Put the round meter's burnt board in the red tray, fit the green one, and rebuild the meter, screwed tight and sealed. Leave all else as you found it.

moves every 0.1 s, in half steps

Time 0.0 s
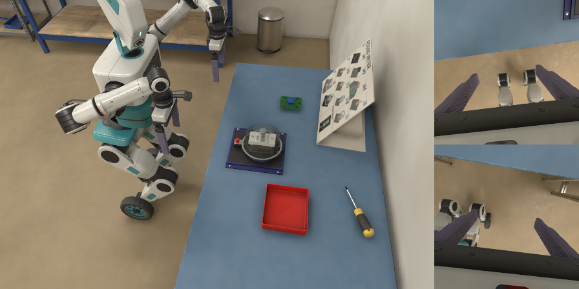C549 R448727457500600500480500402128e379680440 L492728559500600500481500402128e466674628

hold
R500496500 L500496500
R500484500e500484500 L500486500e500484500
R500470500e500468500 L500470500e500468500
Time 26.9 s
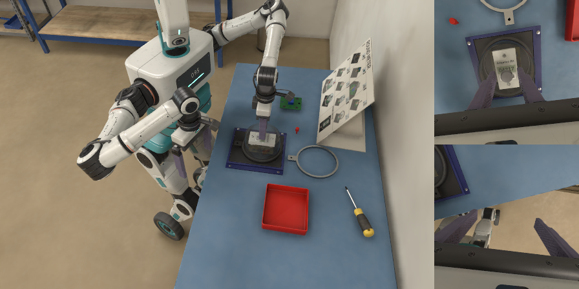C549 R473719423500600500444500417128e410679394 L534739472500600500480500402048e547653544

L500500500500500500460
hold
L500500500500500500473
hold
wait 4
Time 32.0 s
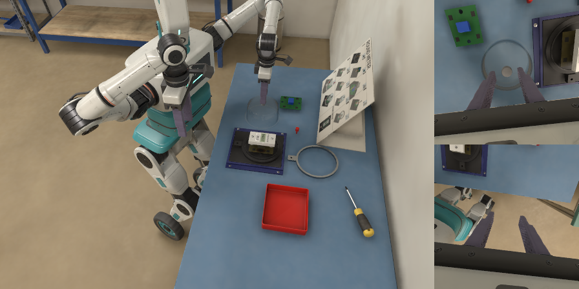C549 R469680426500600500480500402056e405648407 L539737522499600500480500402049e550659596

R500500500
hold
hold
B499500495
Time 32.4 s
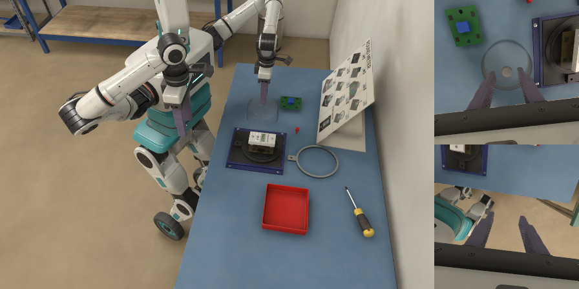C549 R469680426500600500480500402056e405648408 L539738522499600500480500402049e550659596

B499500485
B500500474
R498500498 L500500498 B501500464
B500500455
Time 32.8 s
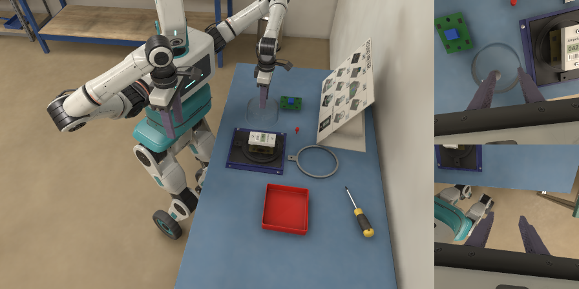C549 R460680424500600500471500404056e396648410 L538738513499600500471500404049e554659588

R498500500 L500500498 B500500447
R498500502500502500500 B500500439
R498500500 B500500433
B500500428
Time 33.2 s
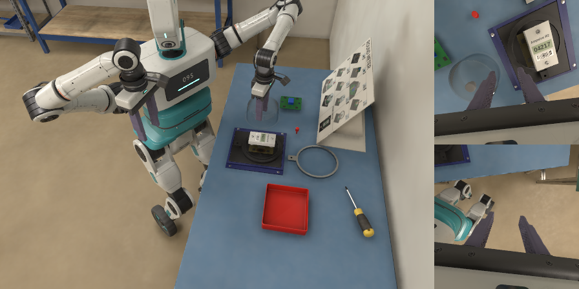C549 R439680422500600500453500412056e375648421 L534738495499600500453500412049e564659566

B500500425
B500500423
L498500500498502500500 B500500422
B500500423
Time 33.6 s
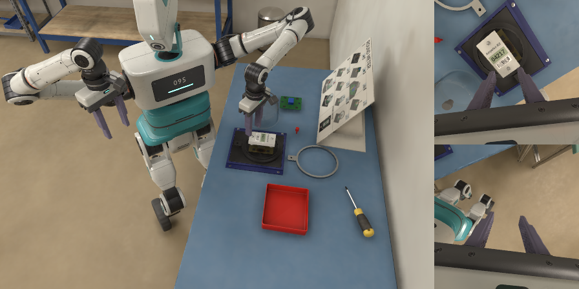C549 R414680425500600500433500426056e352648439 L523738473499600500433500426049e569659536

B500500426
B500500430
B500500435
B500500441
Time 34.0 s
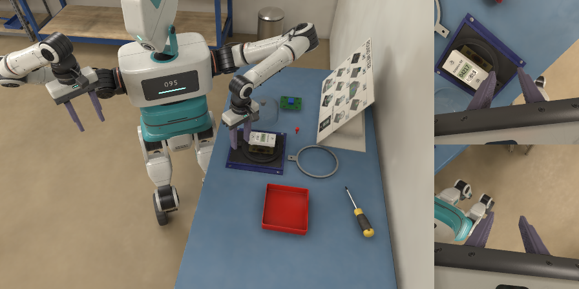C549 R393680433500600500419500441056e335648460 L510738457500600500419500442049e568659507

B500500449
L502500500 B500500457
R502500500 B500500467
B500500477
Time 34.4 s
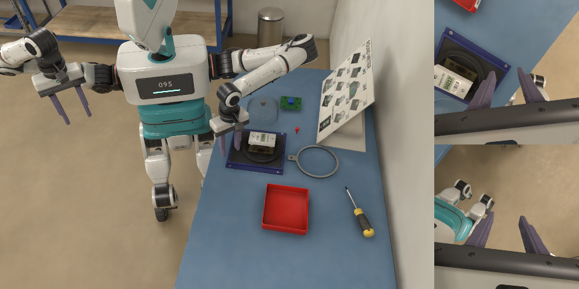C549 R382680440500600500412500452056e327648475 L501738449500600500412500452049e565659490

R502500498 L502500500500498500500 B500500487
R502500498500498500500
hold
hold
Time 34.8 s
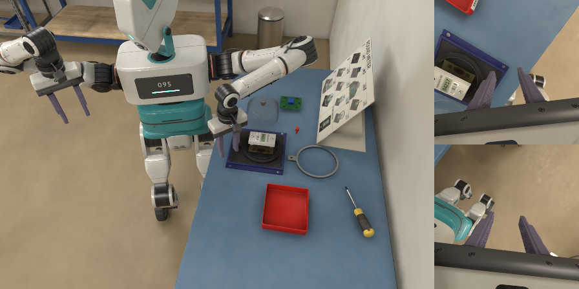C549 R382680440500600500412500452056e326648478 L501738448500600500412500452049e564659488

hold
L524504488500482502500
L552508476498462506500
L572510468496448510500
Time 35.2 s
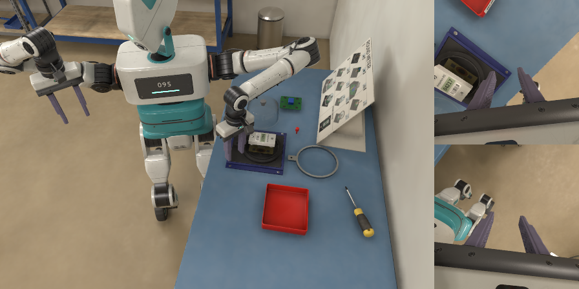C549 R381680440500600500412500452056e326648478 L508739445496600499423496436049e567662491

L582510462496440510500e542556550
L586512458496436510500
L588512456496434510500
L588512458496434510500
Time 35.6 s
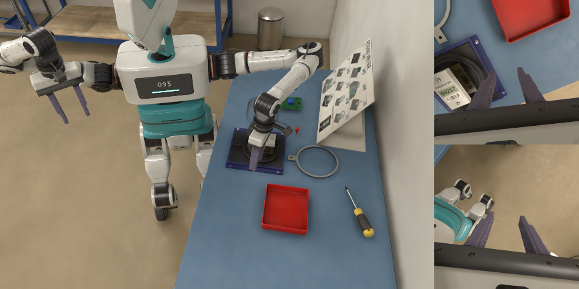C549 R382680440500600500412500452056e326648478 L527741435489599493463489408049e575674502

L588512458496436510500e516540534
L590512458496436510500
L590512456496434508500
L590512456496434508500
